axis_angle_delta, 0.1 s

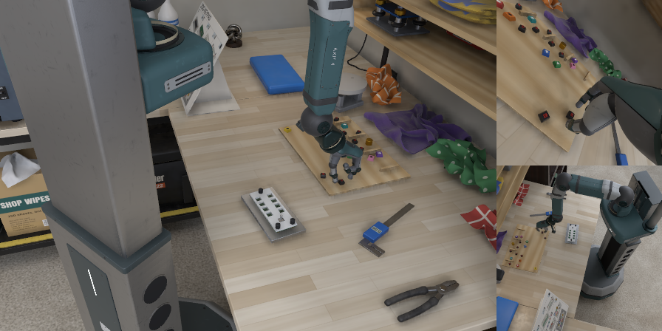R 479 -244 33, -1 -1 -100, 86 -51 0, 18, tips 15 24 124, 15 70 125, 6 43 74. Base. Camera -430 -616 761, 64 49 -59, 62 -79 2

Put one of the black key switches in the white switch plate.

position: 0.1 0.1 -1.0; rotation: -0.77 -0.31 -0.56 0.1; gripper: 1.8; thumb: 0.0 0.0 0.0; index: 0.0 0.0 0.0; middle: 0.0 0.0 0.0
base: 0.0 0.0 0.0
